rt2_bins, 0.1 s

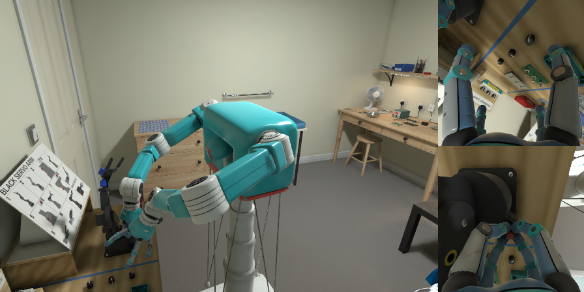R 498 -10 878, 11 -5 -99, -61 78 -11, 8, tips 0 -10 123, 9 0 123, 0 12 122, -12 0 123. L 517 144 934, 57 -6 -82, -82 10 -57, 126, tips 0 73 123, 73 0 123, 0 -73 123, -73 0 123. Base. Camera 504 897 1595, -37 -85 -38, -92 39 0

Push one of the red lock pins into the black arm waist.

0 129 127 127 128 128 133 255 129 124 130 133 126 131 130 134 130 121 126 131 128 128 128 128 128 128 0 128 128 128 128 128 128 128 128 128 128 128 128 128 128 128
